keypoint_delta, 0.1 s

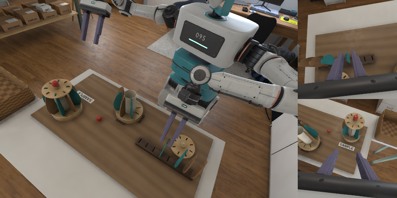R -237 374 675, -19 81 -55, -94 0 33, 56. L 124 500 247, -28 84 -47, -86 1 52, 24. Base. Camera 656, 9 75 66, 99 -11 0

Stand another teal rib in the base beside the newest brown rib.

R500500500 L500512501499499500499499500 B500500500
